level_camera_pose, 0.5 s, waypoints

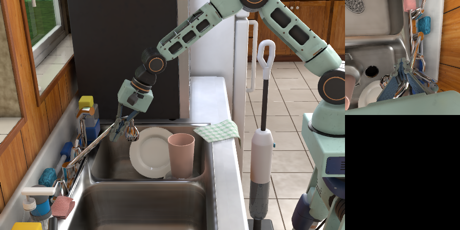R -206 679 1321, -49 87 -5, -86 -49 -13, 0. Camera 1715, -1 42 91, 100 3 0
R449670580451587495414451487000

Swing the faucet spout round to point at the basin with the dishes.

R448670582451587495414451487000
